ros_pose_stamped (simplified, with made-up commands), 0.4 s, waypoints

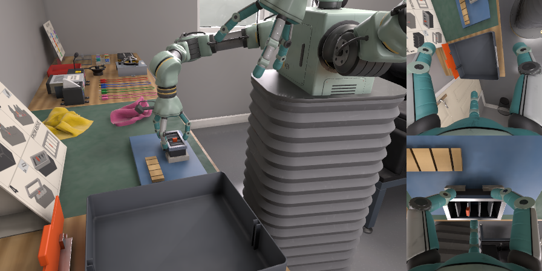R 479 -51 71, -1 0 -100, -33 -94 1, 78, tips 0 -46 146, 39 20 146, -44 25 147. L 307 249 394, 40 -16 -90, -85 -43 -30, 142, tips 0 82 147, 71 -41 147, -71 -41 147. Base. Camera 489 844 513, -12 -89 -44, -99 13 1
right_pose: {position: {x: 0.4786, y: -0.0513, z: 0.0708}, orientation: {x: 0.986, y: -0.169, z: -0.005, w: 0.002}}
right_gripper: {position: 0.0776}
right_thumb: {thumb_x: 0.0000, thumb_y: -0.0462, thumb_z: 0.1463}
right_index: {index_x: 0.0386, index_y: 0.0204, index_z: 0.1460}
right_middle: {middle_x: -0.0440, middle_y: 0.0249, middle_z: 0.1468}
left_pose: {position: {x: 0.3074, y: 0.2489, z: 0.3943}, orientation: {x: -0.818, y: 0.530, z: -0.219, w: 0.043}}
left_gripper: {position: 0.1421}
left_thumb: {thumb_x: 0.0000, thumb_y: 0.0820, thumb_z: 0.1466}
left_index: {index_x: 0.0711, index_y: -0.0410, index_z: 0.1465}
left_middle: {middle_x: -0.0711, middle_y: -0.0410, middle_z: 0.1465}
base: {forward: 0.0000, left: 0.0000, turn_left: 0.000}

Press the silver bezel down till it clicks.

right_pose: {position: {x: 0.4785, y: -0.0513, z: 0.0708}, orientation: {x: 0.986, y: -0.169, z: -0.005, w: 0.002}}
right_gripper: {position: 0.0929}
right_thumb: {thumb_x: 0.0000, thumb_y: -0.0542, thumb_z: 0.1463}
right_index: {index_x: 0.0468, index_y: 0.0262, index_z: 0.1460}
right_middle: {middle_x: -0.0486, middle_y: 0.0277, middle_z: 0.1468}
left_pose: {position: {x: 0.3074, y: 0.2487, z: 0.3943}, orientation: {x: -0.818, y: 0.530, z: -0.218, w: 0.043}}
base: {forward: 0.0001, left: 0.0001, turn_left: 0.000}
